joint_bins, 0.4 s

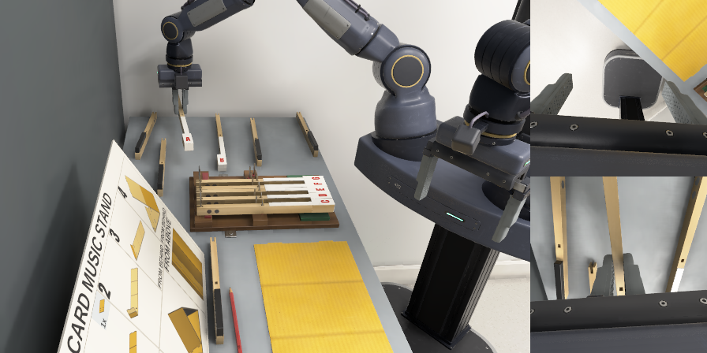R joints 43 43 -29 65 12 57 51, 333 -679 867, 0 0 -100, -88 47 0, 11. L joints -26 20 -9 100 -17 68 24, 428 144 1057, 0 0 -100, 0 -100 0, 110. Torso joints 531. Base. Camera 1021 337 1444, -60 -59 -54, -73 68 7

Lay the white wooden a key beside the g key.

106 102 134 174 108 108 93 0 128 128 128 128 128 128 128 255 128 128 128 128
